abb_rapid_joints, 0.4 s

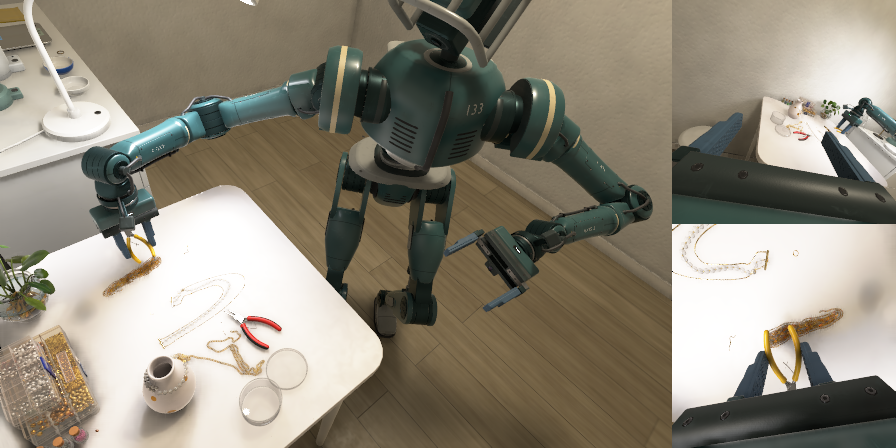R joints -11 64 29 86 -111 100 117, 339 -594 57, 9 9 -99, 74 -67 1, 45. L joints 26 63 -47 136 25 -12 -133, 409 77 207, 58 -81 -7, -79 -58 19, 110. Torso joints 299. Camera 856 -214 784, -68 4 -74, -8 99 13
T_ROB_R: MoveAbsJ [-10.7,63.6,28.9,85.8,-111.3,99.5,116.9], vmax, fine, tool0;
T_ROB_R: g_MoveTo 45.2;
T_ROB_L: MoveAbsJ [25.7,63.4,-46.6,136.4,24.8,-11.6,-133.4], vmax, fine, tool0;
T_ROB_L: g_MoveTo 110.0;
Set_torso [298.8];

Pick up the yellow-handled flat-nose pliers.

T_ROB_R: MoveAbsJ [-16.6,65.6,25.2,101.9,-104.5,97.4,116.8], vmax, fine, tool0;
T_ROB_R: g_MoveTo 30.2;
T_ROB_L: MoveAbsJ [25.9,63.4,-46.6,136.5,24.9,-11.7,-133.3], vmax, fine, tool0;
Set_torso [297.9];
